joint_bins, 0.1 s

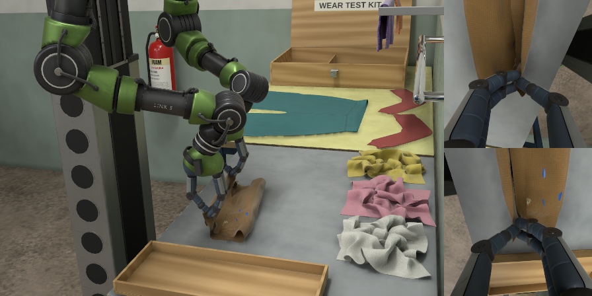R joints -23 -23 99 10 -110 19, 221 -145 860, 8 -1 -100, 99 9 8, 0, tips 0 -6 146, 12 4 147, -12 4 147. L joints -36 -23 99 24 -103 41, 197 89 859, 7 0 -100, -99 -9 -7, 0, tips 0 5 142, 12 -6 144, -12 -7 145. Torso joints 824. Base. Camera 628 -1185 1405, -32 89 -34, 95 32 -5

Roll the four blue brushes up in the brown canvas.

129 128 130 127 127 128 0 128 128 128 128 128 128 128 128 128 130 129 130 127 126 127 0 128 128 128 128 128 128 128 128 128 128 128 128 128
